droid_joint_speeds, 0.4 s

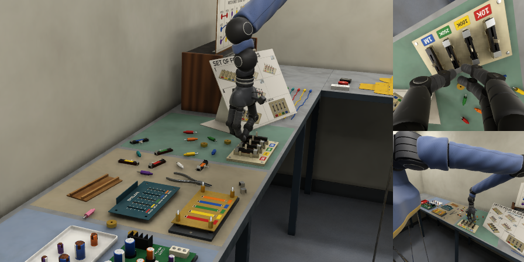R joints 74 83 -110 117 -63 -21 89, 436 -587 906, -4 -8 -100, 84 54 -7, 4, tips 0 -15 176, 15 14 178, -15 8 176. Torso joints 924. Base. Camera 902 998 1465, -18 -93 -32, -98 18 2

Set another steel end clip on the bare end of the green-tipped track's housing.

[-0.04, 0.13, 0.01, -0.01, 0.23, 0.11, -0.20, 1.00, 0.000, 0.000, 0.000, 0.000, 0.000, 0.000, 0.000, 0.000, 0.000, 0.000, 0.000, 0.000, -0.002]
